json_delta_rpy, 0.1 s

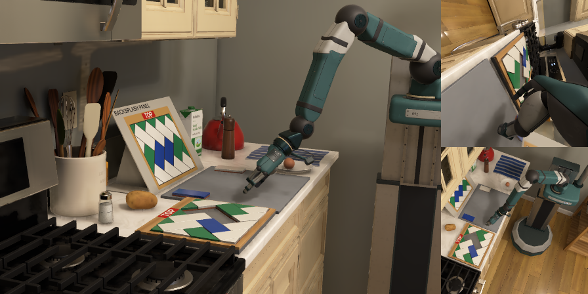R 443 -483 57, -13 -55 -82, 97 -22 -1, 41, tips 15 8 124, 15 85 125, 6 43 74. Base. Camera 2169 -80 540, -94 -28 -20, -29 96 3

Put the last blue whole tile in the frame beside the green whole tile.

{"arm": {"position": {"x": 7.6, "y": -26.8, "z": -0.1}, "rotation": {"roll": -0.3, "pitch": -0.2, "yaw": -0.6}}}
